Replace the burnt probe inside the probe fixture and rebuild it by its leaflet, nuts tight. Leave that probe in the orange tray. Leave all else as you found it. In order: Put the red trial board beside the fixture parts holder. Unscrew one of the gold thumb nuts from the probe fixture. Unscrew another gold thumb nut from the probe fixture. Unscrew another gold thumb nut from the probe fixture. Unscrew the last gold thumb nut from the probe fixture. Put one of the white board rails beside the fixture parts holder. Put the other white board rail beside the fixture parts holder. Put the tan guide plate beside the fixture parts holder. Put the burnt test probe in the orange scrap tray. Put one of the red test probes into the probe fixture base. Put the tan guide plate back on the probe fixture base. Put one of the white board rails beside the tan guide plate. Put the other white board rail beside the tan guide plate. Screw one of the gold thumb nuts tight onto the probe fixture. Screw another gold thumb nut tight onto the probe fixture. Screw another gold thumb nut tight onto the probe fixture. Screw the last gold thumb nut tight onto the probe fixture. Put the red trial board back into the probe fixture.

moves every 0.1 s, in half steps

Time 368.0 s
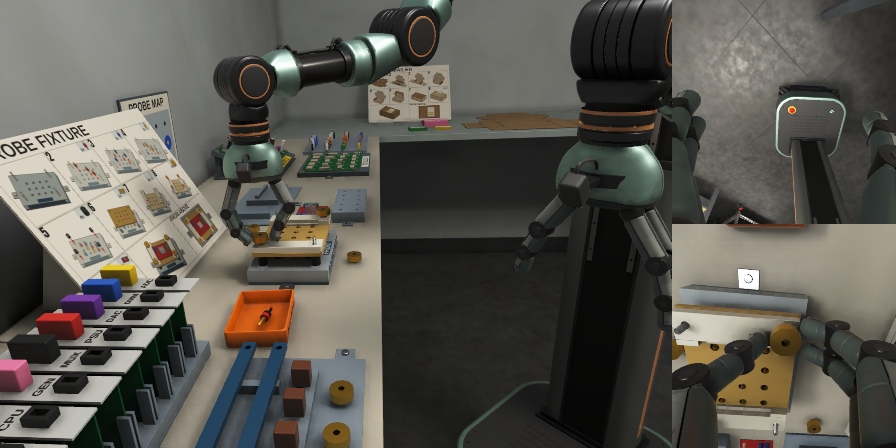C520 R466564424500600500401500485027t500478646i512521647m488522647e531492469 L561556355500600500440500580126t500575645i512426647m488426647e624512402

R502498504500384500500
R502496504500386500500
R502498502500386500500
R502498502500384500500
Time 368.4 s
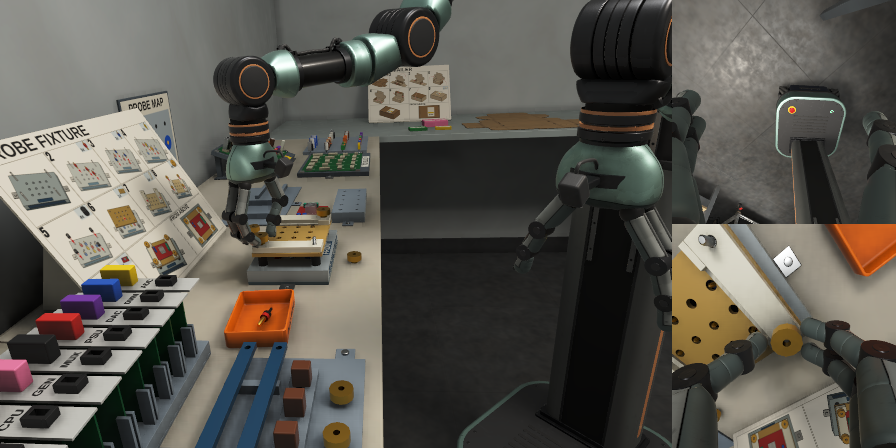C520 R466564424500600500445500416027t500478646i512521647m488522647e531492469 L561556355500600500440500580126t500575645i512426647m488426647e624512402

R500496502500384500500
R500496502500382500500
R502498502500384500500
R502498500500386500500
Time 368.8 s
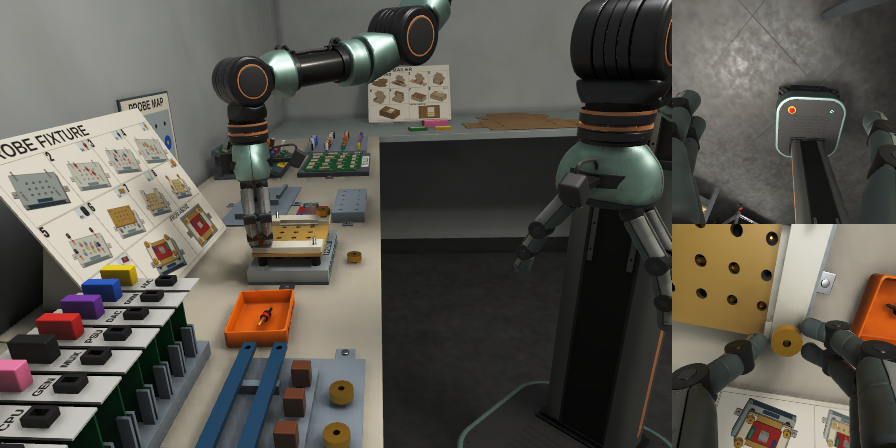C520 R465564425500600500527500404027t500478646i512521647m488522647e530491469 L561556355500600500440500580126t500575645i512426647m488426647e624512402

R502496500500384502500
R502496500500386502500
R502498500500384500500
R502498500500384500500
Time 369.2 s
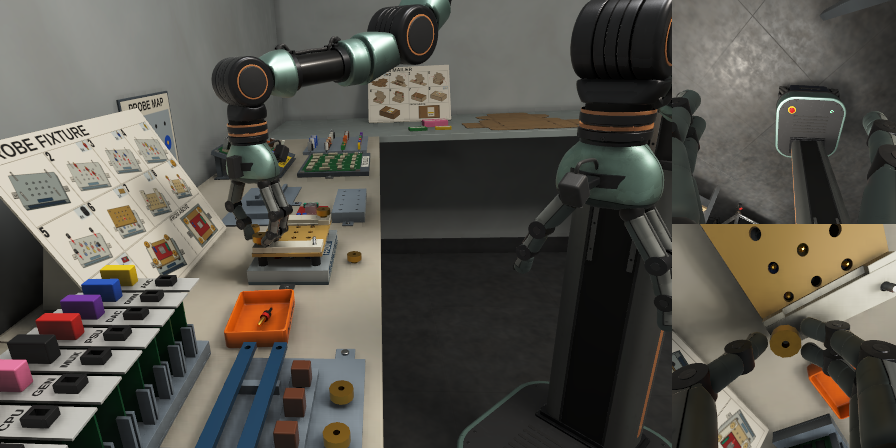C520 R465564424500600500590500457027t500478646i512521647m488522647e530491469 L561556355500600500440500580126t500575645i512426647m488426647e624512402

R502496500500386500500
R502496500500386500500
R502496500500388500500
R502498502500428500500
